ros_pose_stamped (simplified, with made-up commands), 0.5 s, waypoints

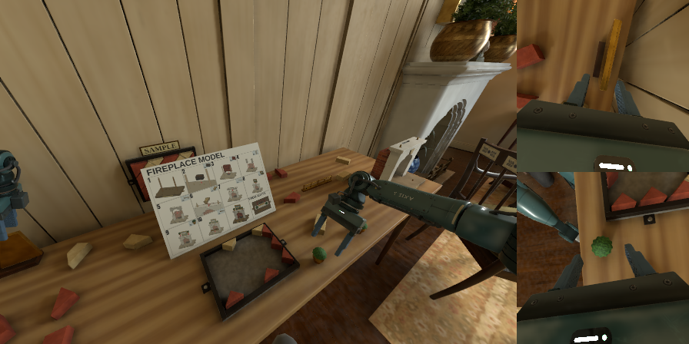R 482 -154 71, -41 42 -81, 72 69 0, 74. L 353 750 145, -21 27 -94, 78 62 0, 45. Base. Camera 118 11 532, 85 11 -52, 13 -99 0
right_pose: {position: {x: 0.4819, y: -0.1537, z: 0.0711}, orientation: {x: -0.373, y: -0.876, z: -0.118, w: 0.282}}
right_gripper: {position: 0.0736}
left_pose: {position: {x: 0.3527, y: 0.7499, z: 0.1450}, orientation: {x: -0.427, y: -0.887, z: -0.077, w: 0.157}}
left_gripper: {position: 0.0447}
base: {forward: 0.0000, left: 0.0000, turn_left: 0.000}

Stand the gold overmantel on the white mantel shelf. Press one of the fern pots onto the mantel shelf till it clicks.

right_pose: {position: {x: 0.4605, y: -0.1351, z: 0.0327}, orientation: {x: -0.377, y: -0.874, z: -0.118, w: 0.281}}
left_pose: {position: {x: 0.3456, y: 0.7639, z: 0.0984}, orientation: {x: -0.427, y: -0.887, z: -0.077, w: 0.158}}
base: {forward: 0.0002, left: 0.0000, turn_left: -0.001}
